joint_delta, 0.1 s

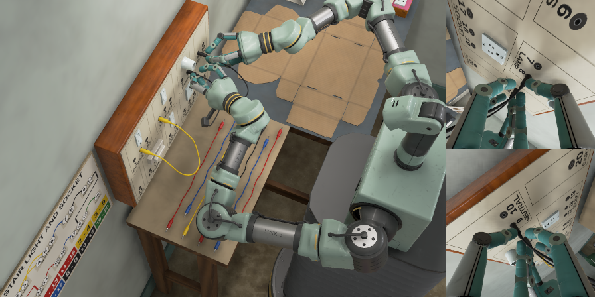R joints 96 58 -94 120 41 -42 -38, 621 -172 349, 85 46 -27, -53 73 -42, 16, tips 0 -15 145, 13 10 146, -13 9 146. L joints 75 13 -66 109 43 -88 -32, 620 -95 349, 85 -45 -27, 52 74 42, 19, tips 0 18 147, 15 -9 146, -15 -9 147. Torso joints 367. Base. Camera 155 766 1660, 20 -45 -87, -91 -41 0

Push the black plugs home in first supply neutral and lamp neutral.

R500502500503500499500503t500498501i501499500m498500501 L500500500500500500500501t500500500i500500500m500500500 B500500500
